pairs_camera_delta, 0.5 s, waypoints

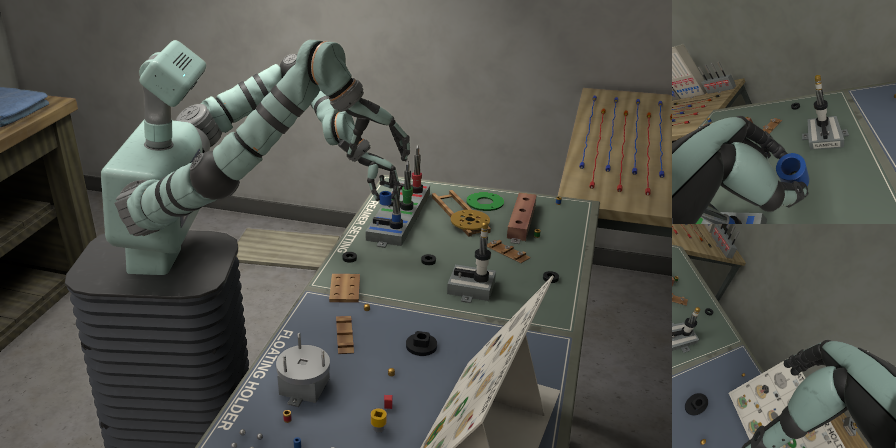R 77 -132 1432, 3 87 49, 99 2 -10, 81, tips 13 -10 103, 18 89 104, 3 90 105. L 121 -69 1886, 9 100 -1, -99 9 -9, 14, tips 13 -22 104, 13 -58 105, 5 -38 53. Base. Camera 1952, -3 -87 -49

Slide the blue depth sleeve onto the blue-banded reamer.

R: position x=+0 y=-1 z=+1 thumb thumb_x=+0 thumb_y=+0 thumb_z=+0 index index_x=+0 index_y=+0 index_z=+0 middle middle_x=+0 middle_y=+0 middle_z=+0 | L: position x=+23 y=-80 z=+59 rotation rx=-0.6 ry=-13.4 rz=-7.4 grip=-14 thumb thumb_x=+1 thumb_y=-11 thumb_z=-3 index index_x=+1 index_y=+10 index_z=-2 middle middle_x=+0 middle_y=+0 middle_z=+0 | base forward=+0 left=+0 turn_left=+0.0
